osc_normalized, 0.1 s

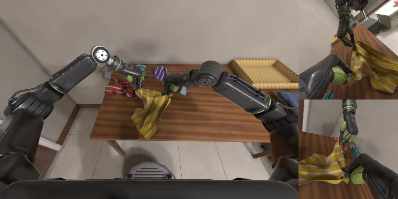R 457 -92 945, 7 9 -99, 73 67 12, 0, tips 14 41 124, 21 52 126, 4 49 125, -13 47 122, -28 49 109. L 499 60 948, 1 -13 -99, -18 98 -13, 0, tips 16 -39 125, 21 -53 126, 9 -51 125, -13 -47 122, -28 -49 110. Base. Head 0 52. Camera 98 0 1350, 62 0 -79, 0 -100 0

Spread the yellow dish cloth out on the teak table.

[0.019, -0.007, 0.076, 0.010, -0.025, 0.053, 0.99, 0.000, 0.000, 0.000, 0.000, 0.000, 0.000, 0.000, 0.000, 0.000, 0.000, 0.000, 0.000, 0.000, 0.000, 0.000, 0.001, 0.000, 0.077, -0.024, -0.012, 0.012, 1.00, 0.000, 0.000, 0.000, 0.000, 0.000, 0.000, 0.000, 0.000, 0.000, 0.000, 0.000, 0.000, 0.000, 0.000, 0.000, 0.000, 0.000, 0.000, 0.000, 0.000]
